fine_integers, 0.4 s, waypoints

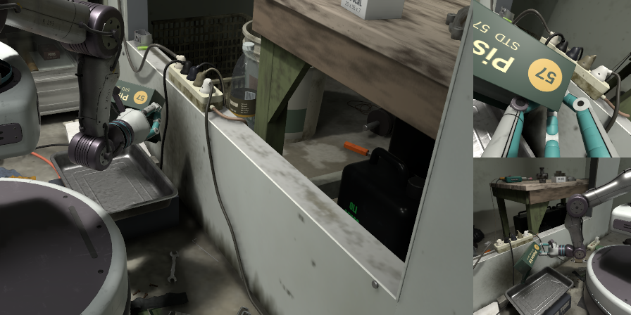R 438 296 288, 79 61 -6, 62 -79 1, 0, tips 0 -8 124, 4 2 122, -4 2 121. Camera 32 -799 840, 43 76 -49, 88 -46 5
43766,29552,28830,-18980,-6601,-17958,0,0,-847,12358,404,233,12180,-372,215,12097

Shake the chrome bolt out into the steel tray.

43758,29562,29600,-18427,-6392,-18396,2757,0,1653,10651,-1985,-1203,9858,1937,-1075,10073
